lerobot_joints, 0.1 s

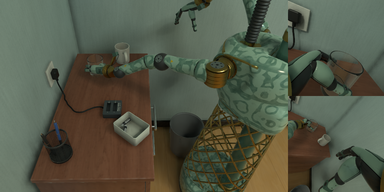R joints 149 5 87 88 112 89 -97, 327 41 289, 0 0 -100, 100 0 0, 81, tips 13 -10 103, 18 89 104, 3 90 105. L joints 85 3 -48 38 -14 26 137, 662 312 51, 79 -46 -40, -51 -86 -1, 75, tips 12 6 104, 17 -83 106, 3 -79 105. Torso joints 578. Camera -199 848 729, 51 -54 -67, -72 -70 1
{"right_j1.pos": 149.4, "right_j2.pos": 4.6, "right_j3.pos": 86.5, "right_j4.pos": 88.0, "right_j5.pos": 112.2, "right_j6.pos": 89.2, "right_j7.pos": -97.4, "right_grip.pos": 100, "right_thumb_x.pos": 12.6, "right_thumb_y.pos": -10.3, "right_thumb_z.pos": 103.3, "right_index_x.pos": 17.8, "right_index_y.pos": 89.0, "right_index_z.pos": 104.3, "right_middle_x.pos": 3.4, "right_middle_y.pos": 89.6, "right_middle_z.pos": 105.3, "left_j1.pos": 85.1, "left_j2.pos": 3.4, "left_j3.pos": -48.3, "left_j4.pos": 37.8, "left_j5.pos": -14.1, "left_j6.pos": 25.6, "left_j7.pos": 136.7, "left_grip.pos": 93, "left_thumb_x.pos": 11.9, "left_thumb_y.pos": 6.2, "left_thumb_z.pos": 104.0, "left_index_x.pos": 16.6, "left_index_y.pos": -83.3, "left_index_z.pos": 106.0, "left_middle_x.pos": 2.9, "left_middle_y.pos": -78.7, "left_middle_z.pos": 105.5, "t1.pos": 578.0}

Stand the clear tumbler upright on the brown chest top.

{"right_j1.pos": 149.4, "right_j2.pos": 4.6, "right_j3.pos": 86.5, "right_j4.pos": 88.1, "right_j5.pos": 112.2, "right_j6.pos": 89.2, "right_j7.pos": -97.4, "right_grip.pos": 100, "right_thumb_x.pos": 12.6, "right_thumb_y.pos": -10.3, "right_thumb_z.pos": 103.3, "right_index_x.pos": 17.8, "right_index_y.pos": 89.0, "right_index_z.pos": 104.3, "right_middle_x.pos": 3.4, "right_middle_y.pos": 89.6, "right_middle_z.pos": 105.3, "left_j1.pos": 85.2, "left_j2.pos": 3.3, "left_j3.pos": -48.3, "left_j4.pos": 37.9, "left_j5.pos": -14.3, "left_j6.pos": 25.6, "left_j7.pos": 136.8, "left_grip.pos": 99, "left_thumb_x.pos": 12.1, "left_thumb_y.pos": 8.3, "left_thumb_z.pos": 104.1, "left_index_x.pos": 16.6, "left_index_y.pos": -87.6, "left_index_z.pos": 103.9, "left_middle_x.pos": 2.9, "left_middle_y.pos": -83.0, "left_middle_z.pos": 105.5, "t1.pos": 578.1}
